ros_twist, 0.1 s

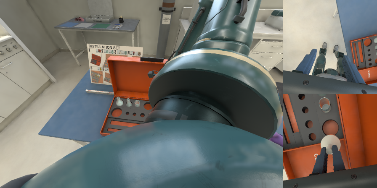R 190 -396 137, 17 10 -98, 47 -88 -1, 13. L 360 104 434, 9 1 -100, 0 -100 -1, 60. Base. Head -55 50. Camera 74 -63 572, 37 -53 -77, -82 -57 0

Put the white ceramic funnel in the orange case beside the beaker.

right_twist: {linear: {x: 0.128, y: 0.058, z: -0.008}, angular: {x: 0.00, y: 0.00, z: 0.00}}
right_gripper: {position: 0.009}
left_twist: {linear: {x: 0.000, y: 0.000, z: 0.000}, angular: {x: 0.00, y: 0.00, z: 0.00}}
left_gripper: {position: 0.060}
cmd_vel: {linear: {x: 0.000, y: 0.000}, angular: {z: 0.00}}
head: {pan: 0.00, tilt: 0.00}
